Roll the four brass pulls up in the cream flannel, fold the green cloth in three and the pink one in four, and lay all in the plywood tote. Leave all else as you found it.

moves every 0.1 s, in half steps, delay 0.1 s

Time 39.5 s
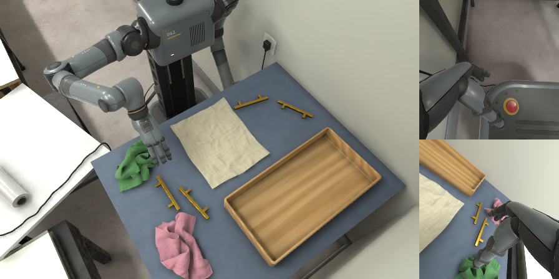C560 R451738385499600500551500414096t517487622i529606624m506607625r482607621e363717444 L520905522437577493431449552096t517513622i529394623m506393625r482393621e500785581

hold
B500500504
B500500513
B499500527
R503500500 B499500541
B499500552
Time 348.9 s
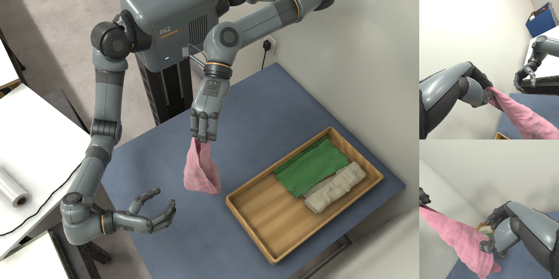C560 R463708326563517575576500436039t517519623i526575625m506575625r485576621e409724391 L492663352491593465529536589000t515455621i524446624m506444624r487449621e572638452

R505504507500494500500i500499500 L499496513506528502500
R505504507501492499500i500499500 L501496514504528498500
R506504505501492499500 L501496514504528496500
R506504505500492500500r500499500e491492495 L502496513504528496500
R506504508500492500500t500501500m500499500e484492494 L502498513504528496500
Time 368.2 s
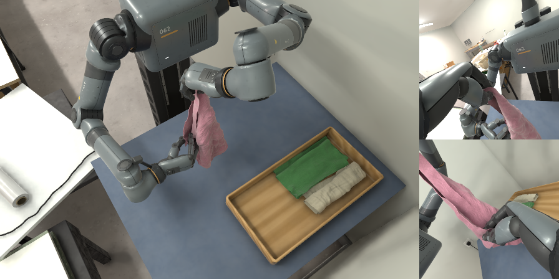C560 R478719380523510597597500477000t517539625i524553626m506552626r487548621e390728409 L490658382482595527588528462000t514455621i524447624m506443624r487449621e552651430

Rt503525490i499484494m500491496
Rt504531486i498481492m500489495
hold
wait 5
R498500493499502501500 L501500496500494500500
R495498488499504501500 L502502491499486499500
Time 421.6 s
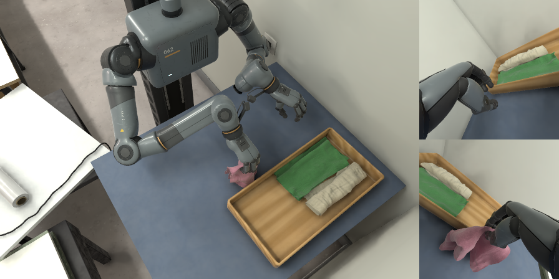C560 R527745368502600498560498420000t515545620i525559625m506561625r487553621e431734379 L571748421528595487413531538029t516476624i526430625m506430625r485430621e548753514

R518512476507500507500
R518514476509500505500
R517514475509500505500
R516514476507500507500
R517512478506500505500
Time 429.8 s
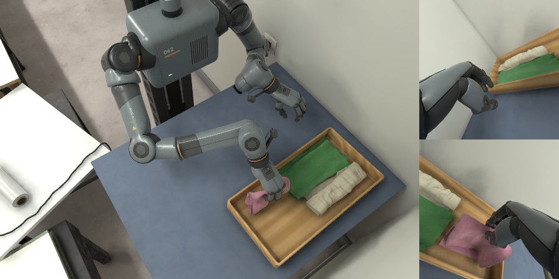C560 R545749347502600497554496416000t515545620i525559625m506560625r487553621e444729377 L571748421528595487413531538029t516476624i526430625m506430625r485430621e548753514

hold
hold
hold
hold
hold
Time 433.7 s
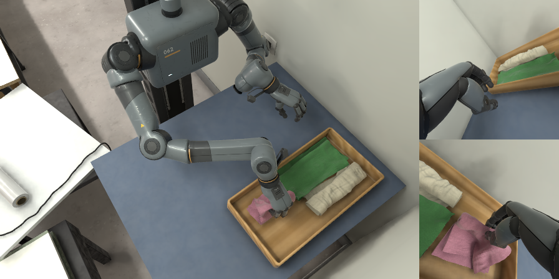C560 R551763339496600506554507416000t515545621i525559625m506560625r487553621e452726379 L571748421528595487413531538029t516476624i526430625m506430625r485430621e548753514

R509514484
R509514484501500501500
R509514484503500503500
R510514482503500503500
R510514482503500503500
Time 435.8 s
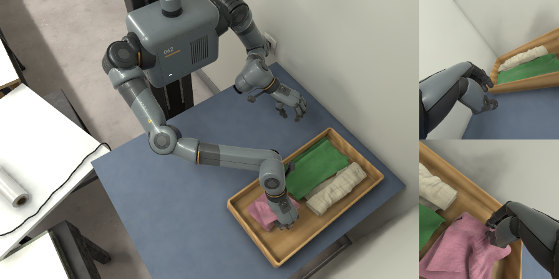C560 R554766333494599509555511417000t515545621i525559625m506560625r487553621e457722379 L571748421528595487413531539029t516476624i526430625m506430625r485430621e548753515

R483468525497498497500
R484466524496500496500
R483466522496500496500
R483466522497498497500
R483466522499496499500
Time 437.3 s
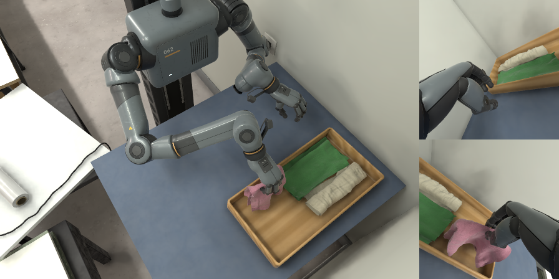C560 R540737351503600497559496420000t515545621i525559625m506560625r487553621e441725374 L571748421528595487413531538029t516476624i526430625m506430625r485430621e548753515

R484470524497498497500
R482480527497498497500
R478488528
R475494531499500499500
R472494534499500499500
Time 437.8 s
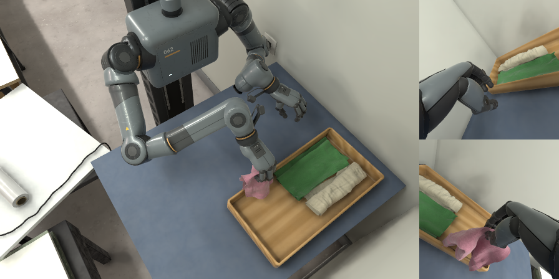C560 R535731358505600494560492420000t515545620i525559625m506560625r487553621e437727375 L571748421528595487413531538029t516476624i526430625m506430625r485430621e548753515

R472494537499500499500
R472496537499500499500
R474498536499500499500
R474502536
R474508536
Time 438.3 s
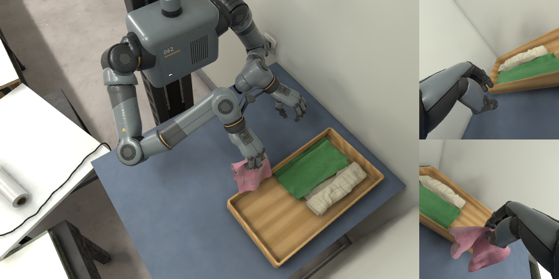C560 R527730368507599492559490420000t515545620i525559625m506560625r487553621e433731376 L571748421528595487413531538029t516476624i526430625m506430625r485430621e548753515

R474518536
R482524524
R491530513501500501500
R498534506503500503500e486506504
R501534499503500503500
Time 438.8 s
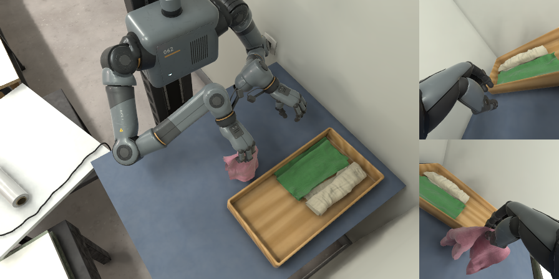C560 R522736375506600493559490420000t515545620i525559625m506560625r487553621e428735379 L571748421528595487413531538029t516476624i526430625m506430625r485430621e548753515

R503530497503500503500
R501522499
R500512500
hold
hold
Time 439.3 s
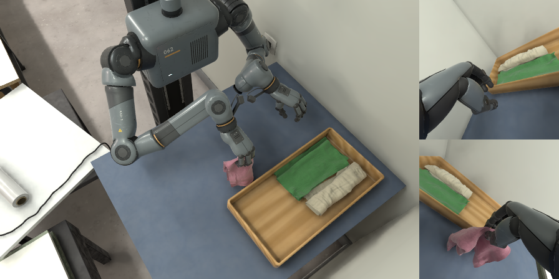C560 R523742374505600494560493420000t515545620i525559625m506560625r487553621e426736379 L571748421528595487413531538029t516476624i526430625m506430625r485430621e548753515

hold
hold
hold
hold
hold
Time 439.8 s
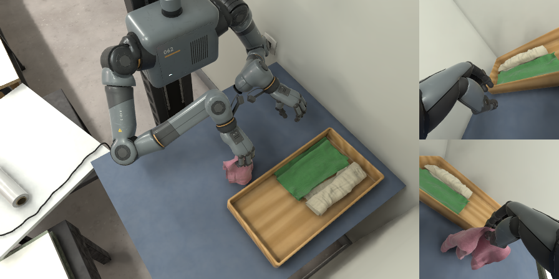C560 R523742374505600494560493420000t515545620i525559625m506560625r487553621e426736379 L571748421528595487413531538029t516476624i526430625m506430625r485430621e548753515

hold
hold
hold
hold
hold
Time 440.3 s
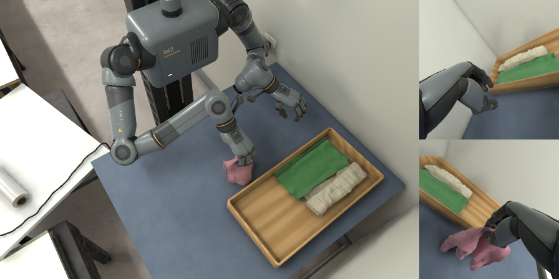C560 R523742374505600494560493420000t515545620i525559625m506560625r487553621e426736379 L571748421528595487413531538029t516476624i526430625m506430625r485430621e548753515

hold
R504500496501502501500
R509502490503506503500
R513504485503510503500
R516506482503514503500
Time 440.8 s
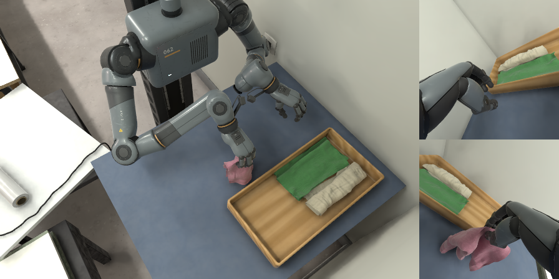C560 R524742373504600495558494419000t515545620i525559625m506560625r487553621e428735379 L571748421528595487413531538029t516476624i526430625m506430625r485430621e548753515

R514508481503516503500
R516508479503514503500
R516510479504514501500
R514510481506514502500
R514510481504512504500
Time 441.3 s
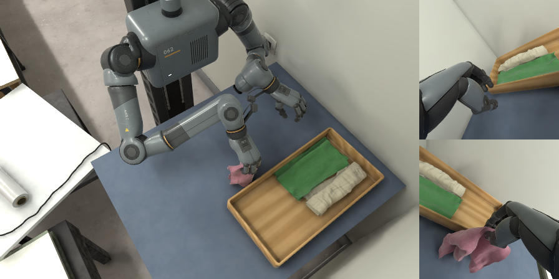C560 R528745367501600499545499411000t515545620i525559625m506560625r487553621e436735380 L571748421528595487413531538029t516476624i526430625m506430625r485430621e548753515

R516512479506510502500
R514514481507508501500
R514514481506508502500
R514514481507508504500
R513514482507508504500
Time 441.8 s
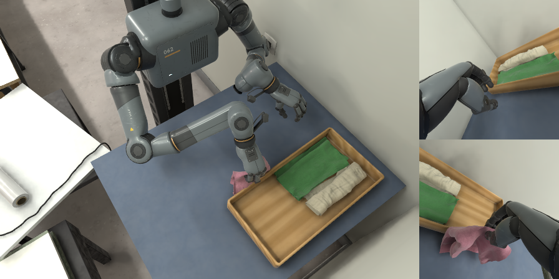C560 R532749362498600506537506407000t515545620i525559625m506560625r487553621e441734380 L571748421528595487413531538029t516476624i526430625m506430625r485430621e548753515

R512516481506506502500
R514516481507504501500
R514516481507500501500
R513516482506498502500
R513516482506498502500
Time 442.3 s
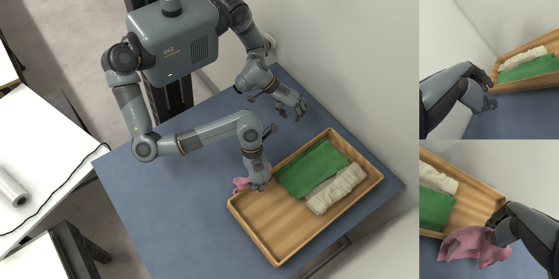C560 R536753357495599513533514407000t515545620i525559625m506560625r487553621e445732381 L571748421528595487413531538029t516476624i526430625m506430625r485430621e548753515

R513514482506498502500e508488494
R512514484506498502500
R509514484504498501500
R508510488504498501500
R507506493
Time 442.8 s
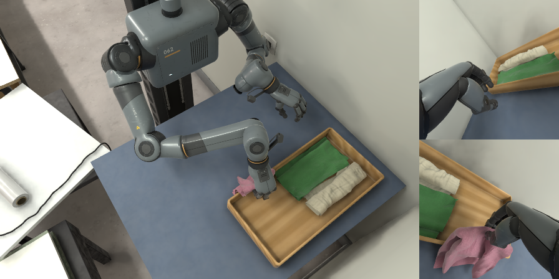C560 R539757353493598519535520408000t515545621i525559625m506560625r487553621e448730380 L571748421528595487413531538029t516476624i526430625m506430625r485430621e548753515

R503504497
hold
hold
hold
hold
R501502499501496499500
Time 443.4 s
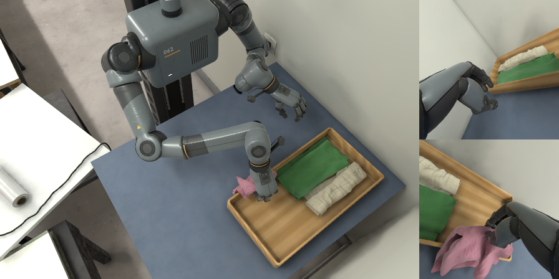C560 R540758352492598519535521409000t515545621i525559625m506560625r487553621e448730380 L571748421528595487413531538029t516476624i526430625m506430625r485430621e548753514

R503506497501490499500
R502510494500484500500
R505514494500482500500
R505514494500480500500
R505514494500478500500
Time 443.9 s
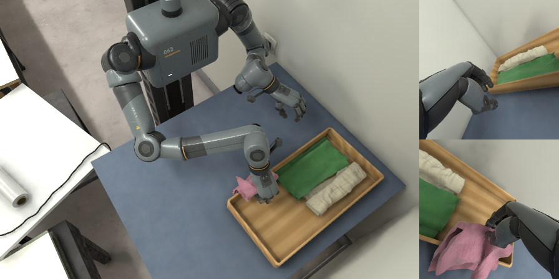C560 R541761351490598519546521414000t515545621i525559625m506560625r487553621e447730379 L571748421528595487413531538029t516476624i526430625m506430625r485430621e548753515

R507516493500480500500
R505516491500480500500
R506516490503480500500
R506518490503480500500
R505516491501482501500
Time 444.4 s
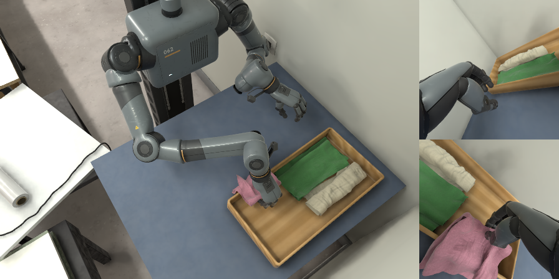C560 R542765348486597518562522425000t515545621i525559625m506560625r487553621e447729379 L571748421528595487413531538029t516476624i526430625m506430625r485430621e548753515

R505514491501484501500
R504510493501488501500
R502508494501490501500
hold
R500502500
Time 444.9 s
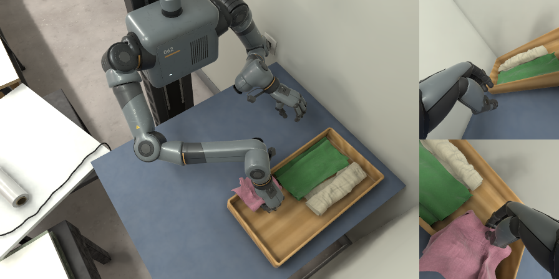C560 R543768346483597517571524434000t515545621i525559625m506560625r487553621e448727378 L571748421528595487413531538029t516476624i526430625m506430625r485430621e548753515

hold
hold
hold
hold
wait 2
R501500499500504500500
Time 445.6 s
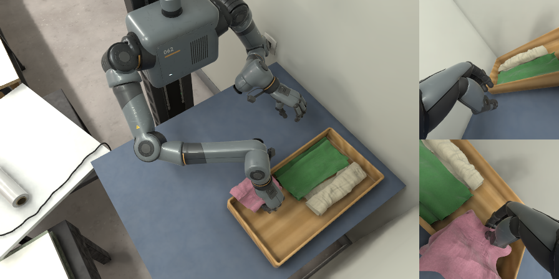C560 R543769347483597517571524434000t515545621i525559625m506560625r487553621e448728378 L571748421528595487413531538029t516476624i526430625m506430625r485430621e548753514

R504500496500508500500
R507500493500512500500
R508500488499516501500
R508502488499518501500
R508502488500518500500
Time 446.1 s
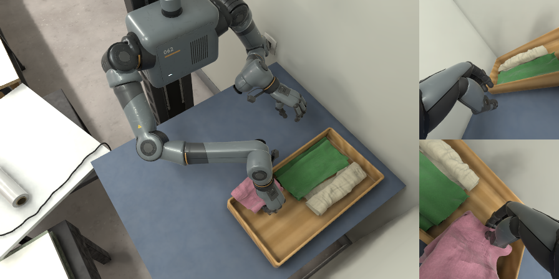C560 R545769344484597519563525426000t515545621i525559625m506560625r487553621e451727379 L571748421528595487413531538029t516476624i526430625m506430625r485430621e548753514

R509500487499518499500
R509500487499518499500
R509502487500516500500
R509502487499512499500
R510502485496510499500
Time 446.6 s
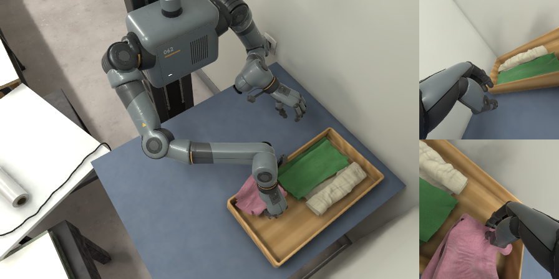C560 R547769341488597521551524417000t515545621i525559625m506560625r487553621e455725380 L571748421528595487413531538029t516476624i526430625m506430625r485430621e548753514

R510502485497510500500
R512502487499510499500
R510502485497512497500
R509502484497510497500
R509502487499508499500
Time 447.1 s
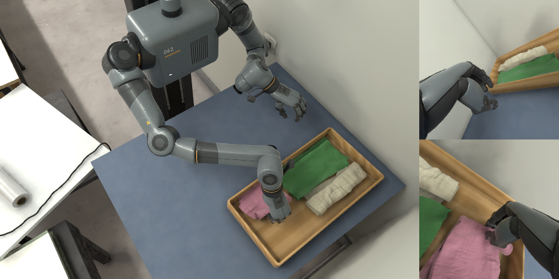C560 R550770337490598519543522412000t515545621i525559625m506560625r487553621e459724381 L571748421528595487413531538029t516476624i526430625m506430625r485430621e548753514

R508502491499508499500
R505500494
R503500497499502501500
hold
hold
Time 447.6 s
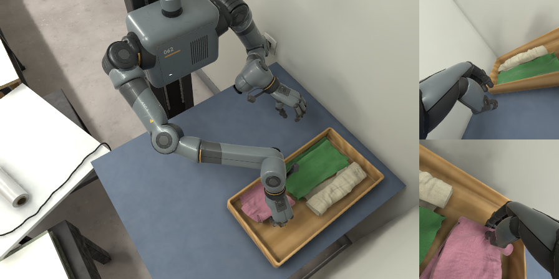C560 R552771335492598519538521410000t515545620i525559625m506560625r487553621e462722382 L571748421528595487413531538029t516476624i526430625m506430625r485430621e548753515

R503500497
R502500494500498500500
R507500493500496497500
R508502488500496497500
R508504488499496499500
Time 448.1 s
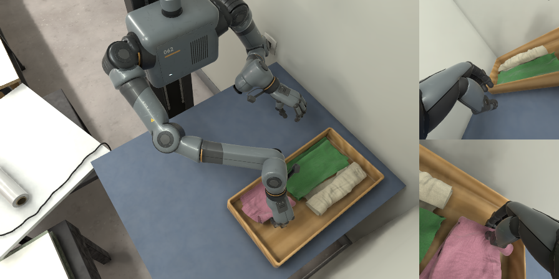C560 R553771334492598519539520410000t515545621i525559625m506560625r487553621e463721383 L571748421528595487413531538029t516476624i526430625m506430625r485430621e548753514

R506504490
R508506491499496499500
R508506491499494499500
R508506491499492499500
R505506491499492499500
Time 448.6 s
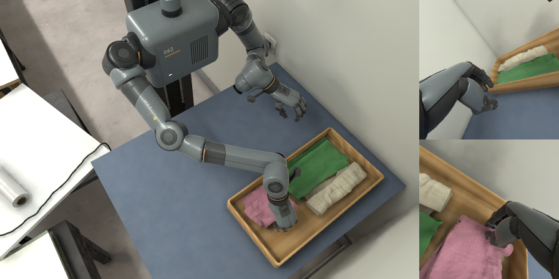C560 R555772330492598517544519412000t515545621i525559625m506560625r487553621e467719384 L571748421528595487413531538029t516476624i526430625m506430625r485430621e548753514

R504508493499492499500
R505508494499492499500
R504506496499494499500
R503504497499496499500
hold
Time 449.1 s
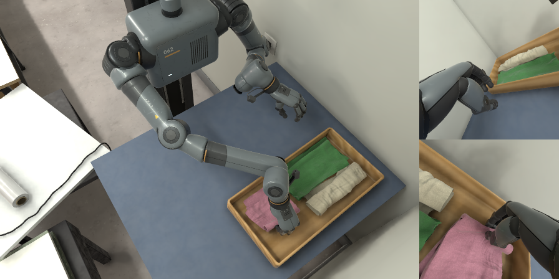C560 R557774329492598515550517415000t515545621i525559625m506560625r487553621e468718384 L571748421528595487413531538029t516476624i526430625m506430625r485430621e548753514

hold
hold
R501498499499498501500t505520491i499484493m500490496
R503498497t503508497i499491497m500494498r500503500
R503498497500496500500t502491502i500502499m500502499r499509500
R503498497499494499500t502489503i500502500m500500499r499507500
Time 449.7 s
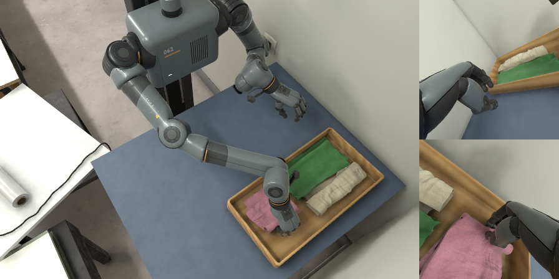C560 R557774328491599515551517416000t515544621i525559625m506560625r487554621e469717384 L571748421528595487413531538029t516476624i526430625m506430625r485430621e548753514

R504498496499494499500t502482503i501508501m500506500r499509500
R503498497497494500500t500490502i500504501m500503501r500503500
R503496497497494500500t500492500i501506500m500506500r499506500
R504496496499494499500t500499500i500501500m500501500r500501500
R504496496499496499500t500496500i500505500m500505500r500505500
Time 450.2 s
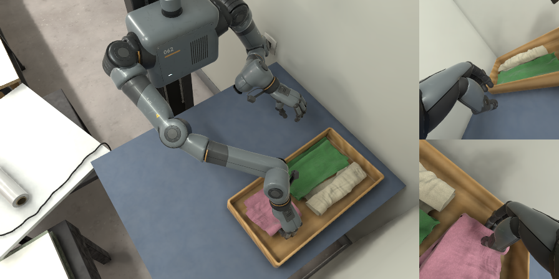C560 R558774327491599512556515419021t517528624i525565625m506565625r486565621e469716384 L571748421528595487413531538029t516476624i526430625m506430625r485430621e548753514

R503498497497498497500t500499500i500502500m500502500r500502500
R503498497497498497500t500495500i500505500m500505500r499506500
R502496494t500498500i500501500m500501500r500501500
R504496496499498499500t500494500i500505500m500505500r500505500
R503496497t500498500i500501500m500501500r500501500
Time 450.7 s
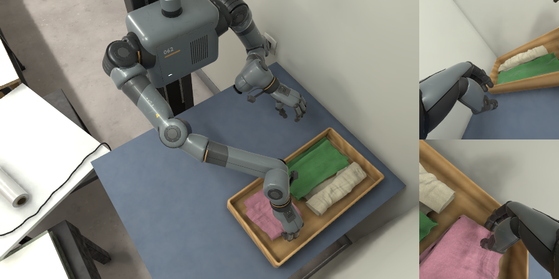C560 R559773326492599510558513420029t517524624i526570625m506570625r485570621e469716384 L571748421528595487413531538029t516476624i526430625m506430625r485430621e548753514

R501496496496500499500t500495500i501505500m500505500r500505500
R502496494t500499500i500501500m500501500r500501500
R503498497499500499500t500495500i500505500m500505500r500505500
R504496498499498499500t500499500i500501500m500501500r500501500
R501498499499498499500t500496500i500504500m500504500r500504500
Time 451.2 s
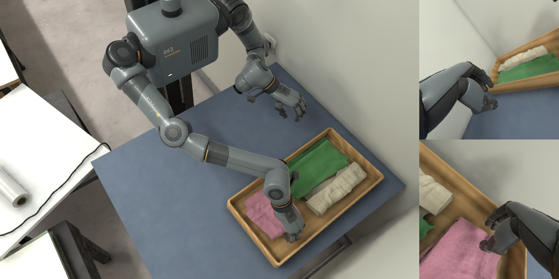C560 R560772325493599508559510420040t517519624i526575625m506575625r485575621e469716384 L571748421528595487413531538029t516476624i526430625m506430625r485430621e548753514

R501498499
hold
hold
hold
R499488501497500497500t500499500i500501500m500501500r500501500
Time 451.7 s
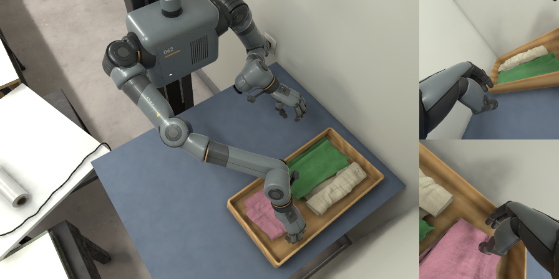C560 R560772324494600507560510420045t517516624i526578625m506578625r485578621e470716384 L571748421528595487413531538029t516476624i526430625m506430625r485430621e548753514

R499476501496500496500t500498500i500502500m500502500r500502500
R496464502493500493500e468506479
R493456505491500492500t500498500r500502500e460508475
R489456509493502493500t500498500i500502500m500502500r500502500
R488458511494502495500t500498500i500502500r500502500
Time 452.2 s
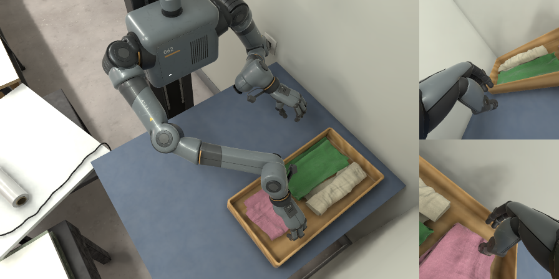C560 R559762325500600500560500420050t517514624i527580625m506580625r484580621e461718379 L571748421528595487413531539029t516476624i526430625m506430625r485430621e548753515

R484460512496502496500t500497500i500503500m500503500r500503500
R480462517496502496500r500502500
R473464521496500496500t500496500i500504500m500504500r500504500
R466466523497502497500t500498500i500502500m500502500r500502500
R462468528497502497500t500495500i500504500m500504500r500504500
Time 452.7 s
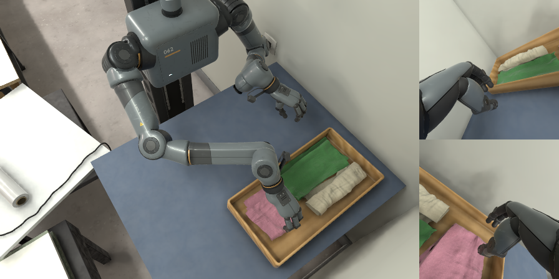C560 R554752329504600496558494419057t516510624i527584625m506584625r484584621e453721376 L571748421528595487413531538029t516476624i526430625m506430625r485430621e548753515

R461472529497502497500t500497500m500502500r500502500
R461478529497502497500t500495500i500505500m500505500r500504500
R463482529496502499500t500497500i500503500m500503500
R465486528496502499500t500496500i500504500m500504500r500504500e463510497
R466490526m500503500r500503500
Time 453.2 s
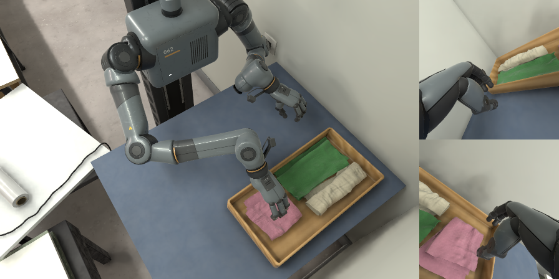C560 R542745338507599491556488418068t516504624i527589625m506589625r484589621e439727375 L571748421528595487413531538029t516476624i526430625m506430625r485430621e548753515

R465494528499500499500t500496500i500503500m500504500r500504500
R465494528499502499500i500503500r500503500
R465494528499502499500t501497500i500503500m500503500r500503500
R465494528499502499500t501496500i500504500m500503500r500504500
R465494528499502499500r500503500
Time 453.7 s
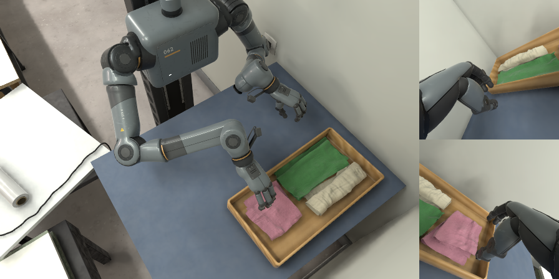C560 R532743345508599488555486418078t517499624i528594625m506594625r483594621e430731376 L571748421528595487413531538029t516476624i526430625m506430625r485430621e548753515

R463494526497502500500t500497500i500503500m500503500r500503500
R463496529497500500500
R463496529499502499500t500497500i500503500m500503500r500503500
R463496529499502499500t500498500e466506505
R463496529499502499500t500497500i500503500m500503500r500503500
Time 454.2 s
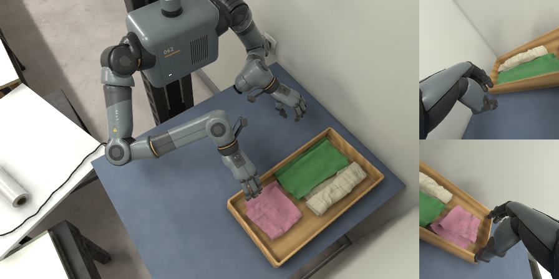C560 R522742353510598486553483417087t517495624i528599625m506598625r483598621e421734378 L571748421528595487413531538029t516476624i526430625m506430625r485430621e548753515

R462496531499502499500
R459496531496502499500t500497500i500502500m500504500r500503500
R461498532
R461498532499502499500t500497499i500502499m500503499r500503500
R461498532499502499500m500502500
